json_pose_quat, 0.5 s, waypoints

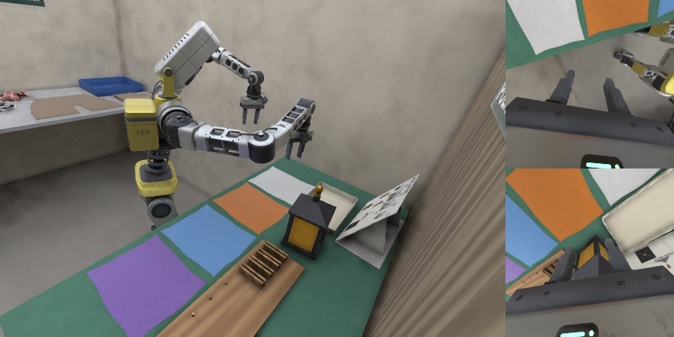R 500 -293 1135, 0 1 -100, 100 8 0, 50. L 426 12 1170, 0 0 -100, -100 2 0, 50. Base. Camera -99 -1059 1596, 41 76 -50, 91 -41 13
{"right": {"position": [0.500, -0.293, 1.135], "rotation": [0.003, -0.679, -0.734, -0.001], "gripper": 0.050}, "left": {"position": [0.426, 0.012, 1.170], "rotation": [0.000, -0.700, 0.715, 0.002], "gripper": 0.050}, "base": [0.000, 0.000, 0.000]}

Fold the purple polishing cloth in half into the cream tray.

{"right": {"position": [0.501, -0.229, 1.131], "rotation": [0.001, -0.551, -0.835, 0.001]}, "left": {"position": [0.419, -0.035, 1.132], "rotation": [0.001, -0.834, 0.552, 0.002]}}
